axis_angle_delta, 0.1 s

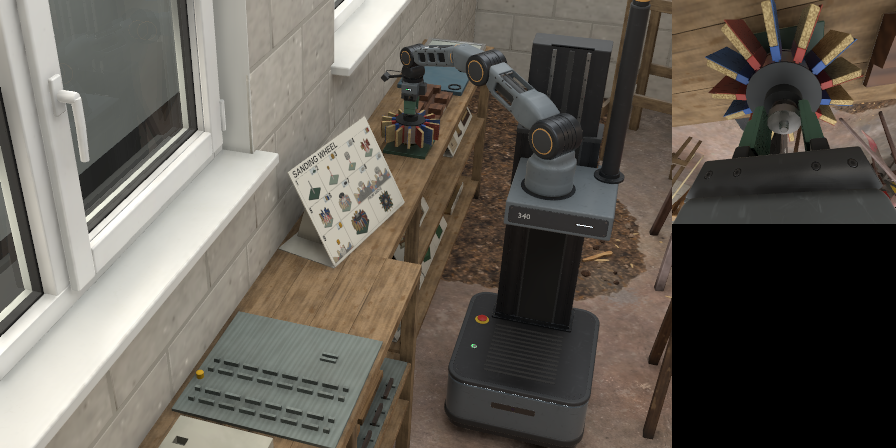R -304 -509 153, 0 0 -100, -100 -1 0, 36. Base. Camera 2450 126 1437, -81 -27 -53, -31 95 0

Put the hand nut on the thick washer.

position: 0.0 -0.1 0.0; rotation: -0.03 0.02 -1.00 19.0; gripper: 0.0
base: 0.0 0.0 0.0
